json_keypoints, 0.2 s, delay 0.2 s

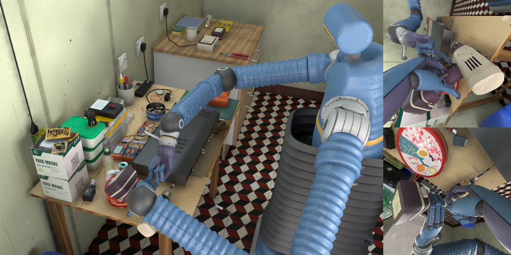R 642 492 148, 4 100 -5, -18 -5 -98, 0, tips 35 89 107, 30 119 142, 5 31 68, -9 29 61. L 674 562 80, 52 -8 -85, 4 100 -6, 37, tips 15 -16 145, 23 -72 143, 6 -63 143, -10 -68 138. Camera 234 1358 1071, 24 -78 -59, -95 -31 3
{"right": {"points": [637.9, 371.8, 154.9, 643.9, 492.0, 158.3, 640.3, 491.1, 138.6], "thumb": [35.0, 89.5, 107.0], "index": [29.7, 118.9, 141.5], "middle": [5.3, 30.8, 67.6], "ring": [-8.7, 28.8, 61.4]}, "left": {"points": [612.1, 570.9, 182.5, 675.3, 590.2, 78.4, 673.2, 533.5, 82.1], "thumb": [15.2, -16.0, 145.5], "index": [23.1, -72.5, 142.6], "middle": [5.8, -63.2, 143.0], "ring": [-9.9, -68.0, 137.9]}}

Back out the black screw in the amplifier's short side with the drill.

{"right": {"points": [637.3, 367.9, 154.7, 643.3, 488.1, 159.5, 639.7, 487.3, 139.8], "thumb": [34.9, 89.4, 107.1], "index": [29.7, 118.7, 141.6], "middle": [5.2, 30.8, 67.6], "ring": [-8.7, 28.8, 61.3]}, "left": {"points": [612.7, 569.4, 186.8, 674.8, 580.1, 82.6, 673.2, 537.9, 85.9], "thumb": [15.0, -39.1, 144.4], "index": [21.1, -53.7, 137.3], "middle": [5.7, -56.2, 140.6], "ring": [-10.2, -62.8, 136.3]}}
